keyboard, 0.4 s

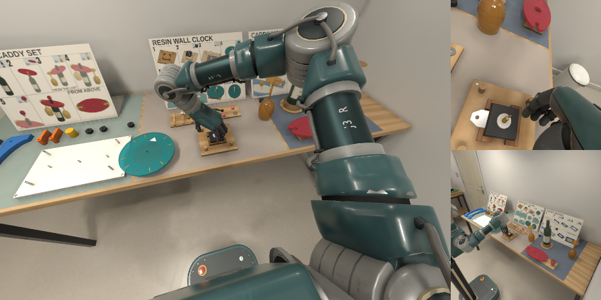R -61 411 400, -14 98 12, 99 15 -7, 60, tips 15 11 124, 21 84 125, 4 88 125, -12 87 121, -28 84 110. Base. Head -14 53. Camera 492, 0 80 60, 100 0 0

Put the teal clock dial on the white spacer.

> a31 r1 s30 i5 e6 j14 x34 thumb 0 11 0 index 0 -14 0 middle 0 -15 0 ring 0 -14 0 little 0 -12 0
